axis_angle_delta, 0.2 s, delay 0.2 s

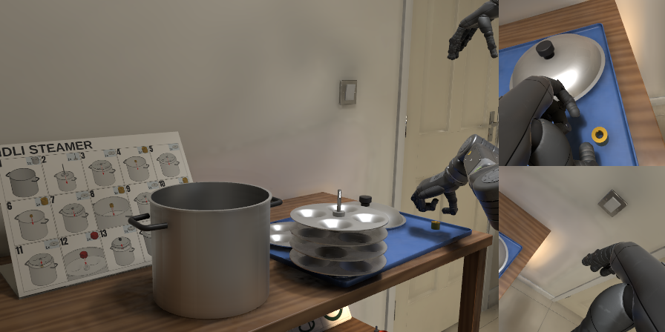R 435 41 459, 0 0 -100, 100 0 0, 96, tips 15 -12 123, 21 106 124, 4 106 125, -13 107 122, -28 104 102. L 415 208 49, 9 -33 -94, -96 -27 0, 20, tips 17 -22 106, 17 -72 108, 6 -43 74, -10 -41 66, -21 -39 60. Base. Camera -234 1372 403, 76 -63 -18, -64 -77 0

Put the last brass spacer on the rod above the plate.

right position: 0.0 0.0 0.0
left position: 0.3 -0.4 -0.7; rotation: 0.00 0.01 -1.00 17.1; gripper: 2.1; thumb: 0.0 0.1 0.0; index: 0.0 0.0 0.0; middle: 0.0 0.0 0.0; ring: 0.0 0.0 0.0; little: 0.0 0.0 0.0
base: 0.0 0.0 0.0
